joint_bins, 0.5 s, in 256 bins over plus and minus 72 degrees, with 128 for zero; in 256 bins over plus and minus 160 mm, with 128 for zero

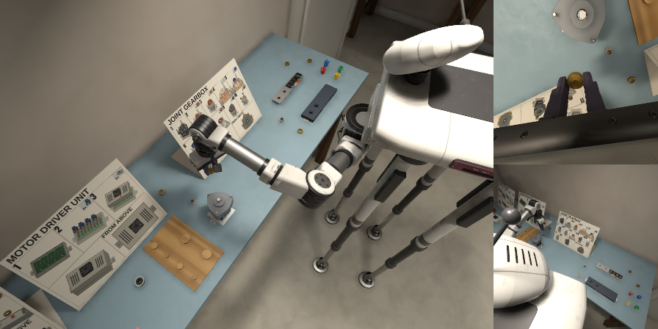R joints -79 108 77 85 73 103 -159, 689 304 1049, 1 0 -100, 51 86 1, 22. Torso joints 581. Base. Camera 371 776 1968, 19 -49 -85, -94 -35 -1

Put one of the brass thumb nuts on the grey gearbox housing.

124 122 135 126 135 121 129 28 128 128 128 128
